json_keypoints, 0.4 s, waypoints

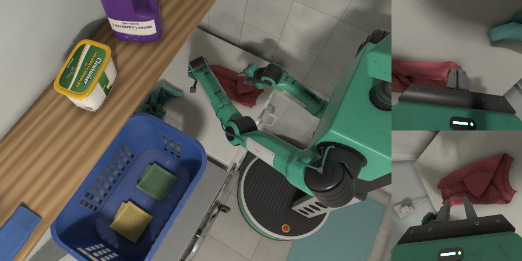R 493 -188 128, 59 -14 -80, -78 16 -60, 34. L 679 -113 40, 4 -18 -98, 100 -1 4, 3. Base. Camera 293 577 1403, 19 -31 -93, -87 -49 -2
{"right": {"points": [422.6, -171.5, 223.6, 513.9, -192.7, 144.0, 471.9, -184.0, 111.7]}, "left": {"points": [674.5, -91.4, 158.3, 690.4, -113.3, 40.8, 667.0, -113.1, 40.0]}, "base": [0.0, 0.0, 0.000]}

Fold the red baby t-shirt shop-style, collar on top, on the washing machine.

{"right": {"points": [360.3, -138.8, 176.2, 462.0, -175.5, 117.5, 428.3, -164.6, 77.1]}, "left": {"points": [674.2, -91.7, 158.3, 688.3, -113.6, 40.7, 668.3, -113.4, 40.0]}, "base": [0.0, -0.2, 0.000]}
